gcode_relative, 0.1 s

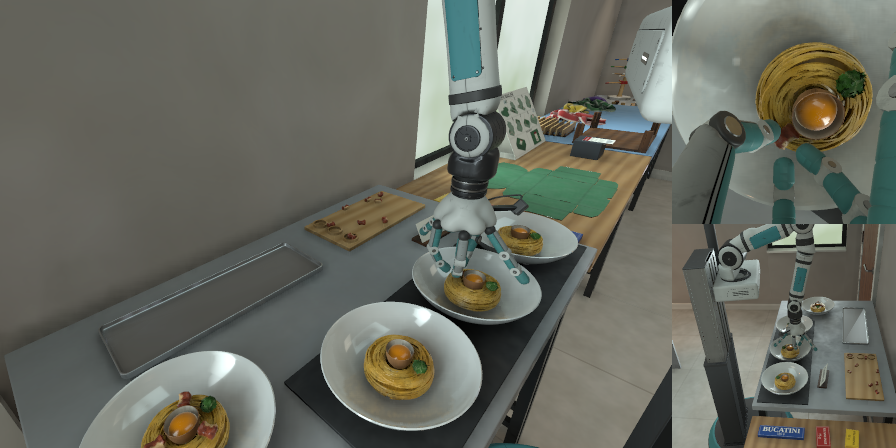R 333 -37 65, 0 0 -100, 31 95 0, 21, tips 0 -18 147, 110 -35 132, 11 15 147, -11 15 147, -112 -36 129. Base. Camera 201 557 456, 51 -73 -46, -83 -56 -3

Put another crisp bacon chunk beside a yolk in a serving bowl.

G91 G1 X9.0 Y-7.9 Z6.3 A-0.1 B0.1 C-0.5 S22.1
